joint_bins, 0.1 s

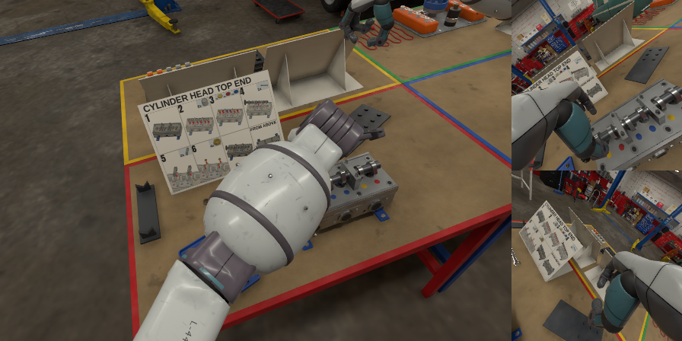R joints 152 51 -87 92 90 -82 31, 796 -257 365, 0 0 -100, 98 20 0, 13, tips 24 35 134, 26 82 135, 9 55 92. L joints 147 48 -92 123 80 -74 59, 658 70 203, 0 0 -100, -94 33 0, 44, tips 21 -14 153, 22 -102 155, 9 -54 88. Torso joints 322. Base. Camera 309 426 752, 58 -35 -73, -60 -80 -9

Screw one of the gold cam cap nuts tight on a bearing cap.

128 128 128 128 128 128 128 29 128 128 128 128 128 128 128 128 128 127 134 130 127 132 130 115 97 128 128 128 128 128 128 128 128 130 128 128 128 128
